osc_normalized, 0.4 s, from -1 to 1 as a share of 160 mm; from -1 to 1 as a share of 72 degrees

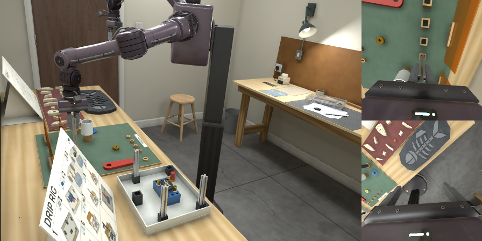R 505 -182 393, 0 0 -100, 0 -100 0, 110. L 477 419 130, 0 0 -100, 82 57 0, 16. Base. Camera -58 1468 655, 8 -92 -39, -99 -12 8

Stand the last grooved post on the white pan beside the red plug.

[-0.002, 0.000, 0.001, 0.000, 0.000, 0.000, -1.00, -0.386, 0.076, 0.125, 0.000, 0.000, 0.000, 1.00, 0.000, 0.000, 0.000]
